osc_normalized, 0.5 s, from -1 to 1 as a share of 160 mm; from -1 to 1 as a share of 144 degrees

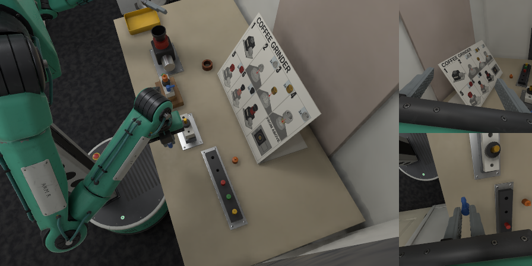R 285 -309 158, 1 -1 -100, 99 -17 1, 14. L 524 72 327, 44 -90 -7, -85 -39 -36, 110. Base. Camera 231 -696 944, 17 41 -90, 87 -50 -6

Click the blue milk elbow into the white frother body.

[0.262, 0.495, -0.100, -0.004, -0.001, 0.374, 1.00, 0.006, -0.005, -0.002, 0.000, 0.000, 0.000, -1.00, 0.000, 0.000, 0.000]
